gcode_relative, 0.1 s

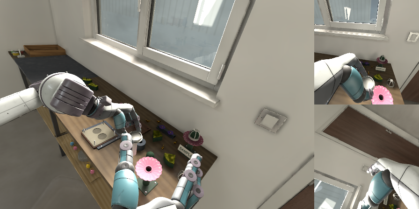R 712 -110 428, 61 79 8, 79 -60 -12, 119, tips 21 -14 152, 30 130 154, 6 130 155. L 753 121 257, 40 -39 -83, -71 -71 -1, 29, tips 21 -24 153, 22 -90 154, 8 -56 79. Base. Camera 585 -266 658, 46 72 -52, 88 -45 15

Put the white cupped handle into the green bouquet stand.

T2 G91 G1 X-0.3 Y-1.7 Z-0.1 A0.0 B0.0 C0.0 S14.0
